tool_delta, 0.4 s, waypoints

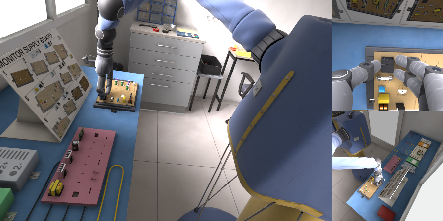R -201 477 826, -3 100 4, -3 -5 100, 25, tips 0 -25 177, 15 23 178, -15 23 178. Camera 531, 9 53 84, 99 -17 0

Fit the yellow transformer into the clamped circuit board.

R503442462500499522503t500499499i500502500m500501500
